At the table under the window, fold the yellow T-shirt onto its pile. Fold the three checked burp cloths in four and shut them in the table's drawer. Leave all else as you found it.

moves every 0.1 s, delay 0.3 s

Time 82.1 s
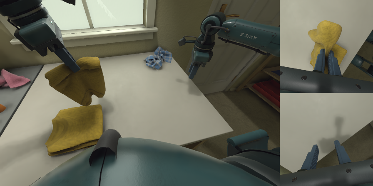C549 R561584352500600500530500595040e612533296 L451548314518598511546501411008e384526272 E486549

L487499491500518500500e491495487
L487499491500518500500e492496488
L487500491500518500500
L487500490500518500500
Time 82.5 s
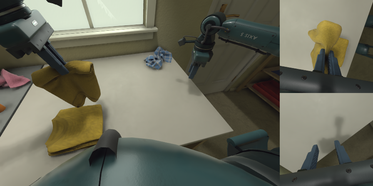C549 R561584352500600500530500595040e612533296 L445547310520598506521501402008e380527267 E486549

L486500490500518500500e493500489
L486500490500518500500e493495487
L486500490500518501500e494497489
L487500490500518501500e494497489
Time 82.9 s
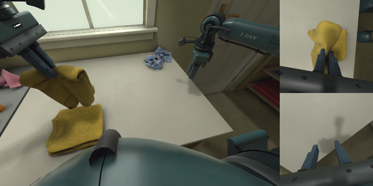C549 R561584352500600500530500595040e612533296 L440547306521598501496501400008e377527263 E486549

L487500491500518500500e495497490
L487499491500518500500e495498490
L487499492500518500500e496497491
L487500492500518500500e496495490
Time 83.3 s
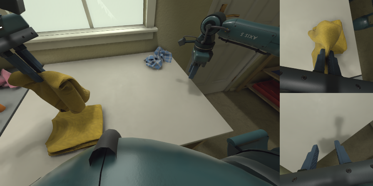C549 R561584352500600500530500595040e612533296 L434547302520598495470501405008e374526258 E486549

L488500492500518500500e497496492
L489500492500518500500e497497492
L489501493500518500500e497495491
L489501493500518500500e498492491
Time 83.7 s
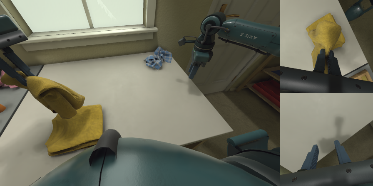C549 R561584352500600500530500595040e612533296 L428547298518598490447502415008e372524254 E486549

L489501493500518500500e498494492
L490501493500519500500e499493493
L490502494500518500500e499494493
L490502494500518500500e498497493
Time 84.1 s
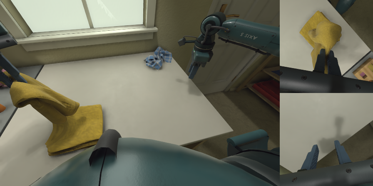C549 R561584352500600500530500595040e612533296 L424548295515598486427502432008e371522250 E486549

L491503494500518500500e499497495
L491502494500518500500e499497495
L492502495500516500500e499498495
L493502496500514500500e499497495
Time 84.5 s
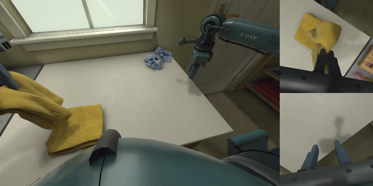C549 R561584352500600500530500595040e612533296 L419548293511598482412502453008e370520247 E486549

L495502498500511500500e500496497
L497501499500508500500e500496497
hold
hold
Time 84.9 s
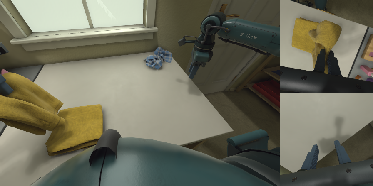C549 R561584352500600500530500595040e612534296 L416549291507598480404501474008e370519244 E486549

L500500500500501500500
hold
hold
hold
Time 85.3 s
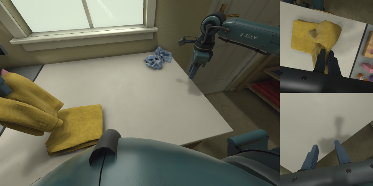C549 R561584352500600500530500595040e612533296 L416550291506598480402502478008e370518244 E486549

hold
hold
hold
hold
hold
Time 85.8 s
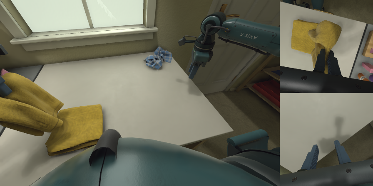C549 R561584352500600500530500595040e612533296 L416550291506598480402501479008e370518244 E486549

hold
L501504499500500503500
L502509499499500506500e503494504
L504513500498500509500e506489508
L507515501498500511500e509485511
L509517501497501512500e512483515
L510516502497501512500e514482518
